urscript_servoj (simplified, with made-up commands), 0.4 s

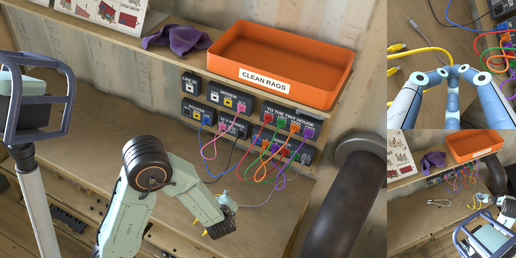R joints 42 8 141 -84 -49 99, 391 -130 168, 72 29 -63, 58 -75 32, 0, tips 0 -6 147, 7 3 148, -4 6 147. Torso joints 283. Base. Camera -349 -456 1298, 61 37 -70, 52 -85 0
servoj([0.7337, 0.1474, 2.4603, -1.4741, -0.8472, 1.7365])
rq_move(255)
set_thumb([0.000, -0.006, 0.147])
set_index([0.007, 0.003, 0.148])
set_middle([-0.004, 0.006, 0.147])
set_torso([0.283])
set_base([0.000, 0.000, 0.0000])

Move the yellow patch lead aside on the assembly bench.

servoj([0.8363, 0.4020, 2.4033, -1.3362, -0.8842, 1.4853])
rq_move(220)
set_thumb([0.000, 0.012, 0.136])
set_index([-0.018, -0.010, 0.129])
set_middle([0.018, -0.010, 0.129])
set_base([0.000, 0.000, 0.0001])
